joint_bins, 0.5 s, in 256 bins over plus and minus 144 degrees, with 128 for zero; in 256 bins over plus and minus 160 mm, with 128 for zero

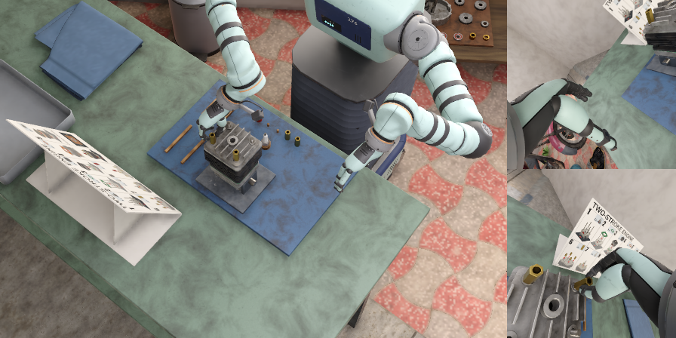R joints 129 33 -99 68 -125 101 -121, 640 -41 246, 2 -1 -100, 87 -50 2, 6, tips 12 27 104, 14 53 105, 6 37 54. L joints 71 73 -15 103 118 -121 70, 540 307 286, 0 0 -100, -98 18 0, 81, tips 13 7 104, 17 -86 105, 3 -86 105. Torso joints 178. Base. Camera 1276 623 1719, -37 -31 -87, -62 79 -2

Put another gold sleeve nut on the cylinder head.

128 128 128 128 128 128 128 0 126 136 127 132 121 127 128 128 130 128 128 128 128 128 128 128 254 128 128 128 128 128 128 128 128 128 128 128 128 128
